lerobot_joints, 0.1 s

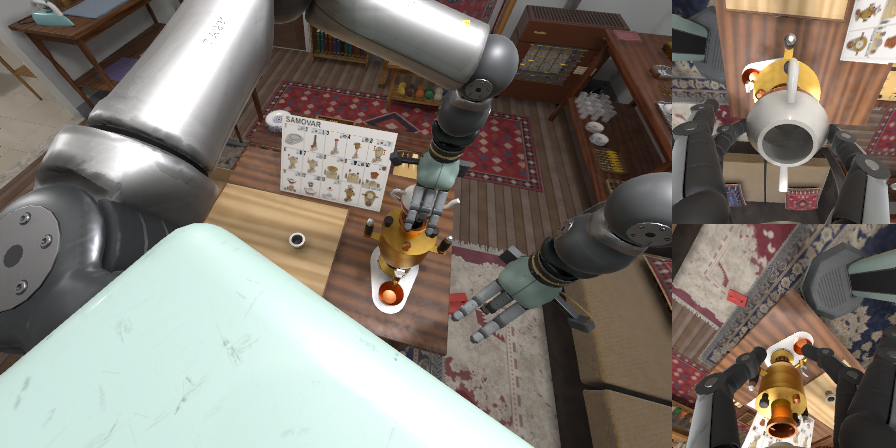R joints 106 32 -115 122 -69 3 18, 424 -141 341, -1 0 -100, -94 35 1, 40, tips 0 -30 145, 23 103 129, 0 28 147, -23 102 129. L joints 109 20 -116 97 -69 15 6, 532 86 377, 0 0 -100, 94 34 0, 86, tips 0 56 145, 23 -79 145, 0 -47 147, -23 -79 145. Torso joints 905. Base. Head 35 58. Camera 109 34 875, 43 31 -85, 57 -82 0
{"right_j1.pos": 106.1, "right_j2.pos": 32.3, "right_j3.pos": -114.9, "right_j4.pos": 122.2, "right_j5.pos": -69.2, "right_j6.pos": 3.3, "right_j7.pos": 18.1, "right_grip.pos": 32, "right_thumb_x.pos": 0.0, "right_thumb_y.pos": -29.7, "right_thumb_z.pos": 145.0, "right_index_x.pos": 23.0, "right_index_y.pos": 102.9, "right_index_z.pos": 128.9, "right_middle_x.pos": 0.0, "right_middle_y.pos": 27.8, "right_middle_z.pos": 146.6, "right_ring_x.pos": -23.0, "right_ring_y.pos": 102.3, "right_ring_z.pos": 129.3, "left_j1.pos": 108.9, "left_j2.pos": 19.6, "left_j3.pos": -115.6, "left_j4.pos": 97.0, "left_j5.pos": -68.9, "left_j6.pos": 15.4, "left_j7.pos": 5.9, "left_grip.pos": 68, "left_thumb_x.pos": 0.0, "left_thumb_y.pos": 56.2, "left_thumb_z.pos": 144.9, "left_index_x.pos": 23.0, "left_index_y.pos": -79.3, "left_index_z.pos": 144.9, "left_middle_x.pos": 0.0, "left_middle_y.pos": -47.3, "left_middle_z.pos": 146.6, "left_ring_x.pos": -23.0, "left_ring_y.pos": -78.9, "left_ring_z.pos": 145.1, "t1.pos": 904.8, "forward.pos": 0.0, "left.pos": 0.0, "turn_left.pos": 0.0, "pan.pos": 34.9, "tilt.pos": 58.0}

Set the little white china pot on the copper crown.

{"right_j1.pos": 106.1, "right_j2.pos": 32.3, "right_j3.pos": -114.9, "right_j4.pos": 122.3, "right_j5.pos": -69.2, "right_j6.pos": 3.3, "right_j7.pos": 18.1, "right_grip.pos": 32, "right_thumb_x.pos": 0.0, "right_thumb_y.pos": -30.4, "right_thumb_z.pos": 144.8, "right_index_x.pos": 23.0, "right_index_y.pos": 102.4, "right_index_z.pos": 129.4, "right_middle_x.pos": 0.0, "right_middle_y.pos": 28.4, "right_middle_z.pos": 146.3, "right_ring_x.pos": -23.0, "right_ring_y.pos": 102.1, "right_ring_z.pos": 129.4, "left_j1.pos": 107.8, "left_j2.pos": 19.4, "left_j3.pos": -115.8, "left_j4.pos": 96.8, "left_j5.pos": -68.3, "left_j6.pos": 14.3, "left_j7.pos": 5.9, "left_grip.pos": 56, "left_thumb_x.pos": 0.0, "left_thumb_y.pos": 37.2, "left_thumb_z.pos": 145.1, "left_index_x.pos": 23.0, "left_index_y.pos": -80.0, "left_index_z.pos": 144.4, "left_middle_x.pos": 0.0, "left_middle_y.pos": -19.4, "left_middle_z.pos": 142.7, "left_ring_x.pos": -23.0, "left_ring_y.pos": -79.6, "left_ring_z.pos": 144.6, "t1.pos": 904.9, "forward.pos": 0.0, "left.pos": 0.0, "turn_left.pos": 0.0, "pan.pos": 35.0, "tilt.pos": 58.0}
